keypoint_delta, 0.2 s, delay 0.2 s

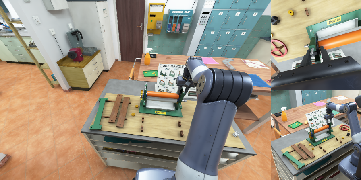R 321 488 526, 0 100 0, -99 0 13, 33. Base. Camera 662, 0 66 75, 100 0 0

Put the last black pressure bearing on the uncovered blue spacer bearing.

R501454500499500500499500500 B500500500
